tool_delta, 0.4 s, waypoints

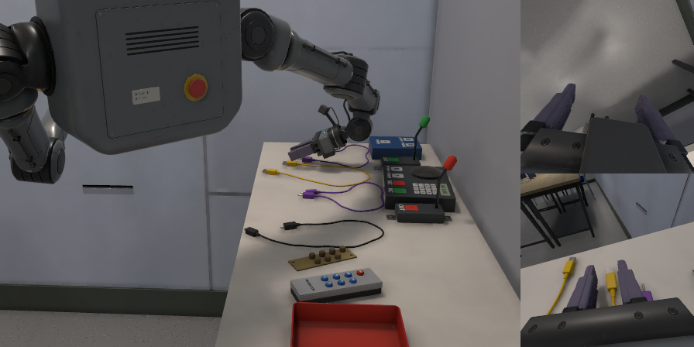R 95 595 1776, -89 42 18, 20 0 98, 33. L -482 516 1584, 0 100 0, 81 0 59, 94. Base. Camera 1416, 0 35 94, 100 1 0

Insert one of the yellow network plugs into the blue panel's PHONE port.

R482503507500500500500 L500500500 B500500500
